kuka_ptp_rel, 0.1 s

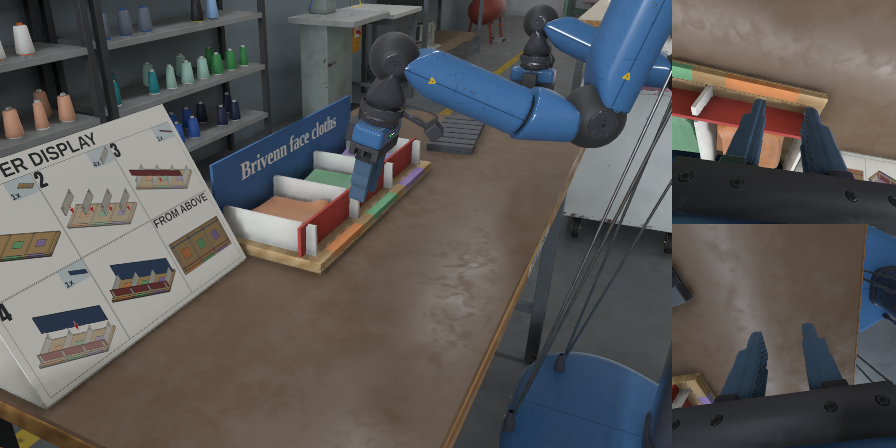R joints 2 -15 126 4 -111 -90, 329 -209 117, 0 7 -100, -100 0 0, 36. L joints 25 8 105 5 -102 -22, 482 385 137, 21 1 -98, -4 100 0, 36. Torso joints 757. Base. Camera 94 1237 527, 41 -80 -44, -89 -46 -1

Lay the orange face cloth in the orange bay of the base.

END
